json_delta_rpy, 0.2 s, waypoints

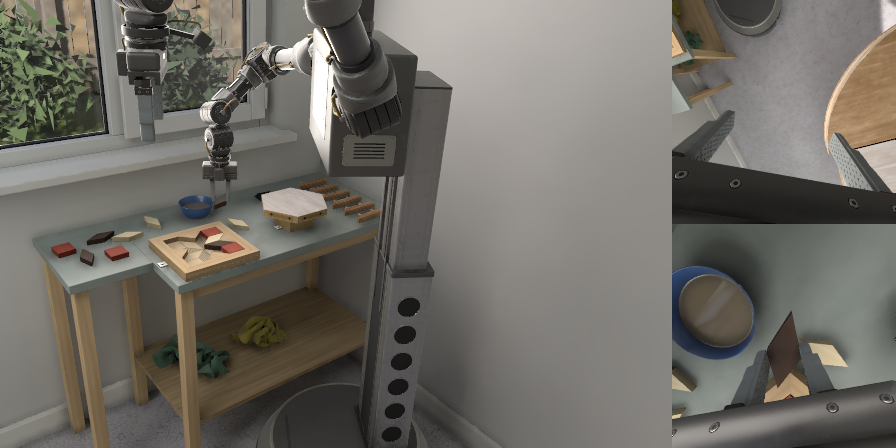R 382 -480 87, 0 0 -100, -100 3 0, 36. L 466 404 603, 0 0 -100, 0 100 0, 110. Base. Camera 336 1384 892, -17 -89 -43, -99 16 6

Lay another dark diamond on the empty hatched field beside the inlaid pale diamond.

{"right": {"position": {"x": 42.9, "y": 99.4, "z": -6.2}, "rotation": {"roll": 0.0, "pitch": 0.1, "yaw": 16.1}, "grip": 0.00}, "left": {"position": {"x": -0.5, "y": 0.6, "z": 0.0}}}
